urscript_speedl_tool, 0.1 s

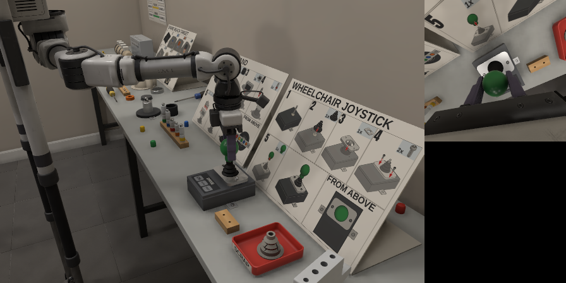R 28 421 822, 1 100 1, 13 1 -99, 46. Base. Camera 541, -2 43 90, 100 4 0

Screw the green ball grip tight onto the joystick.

speedl(in_tool([0.000, 0.000, 0.000, 0.00, 0.00, 0.00]), a=5)
rq_move(113)
set_base([0.000, 0.000, 0.00])
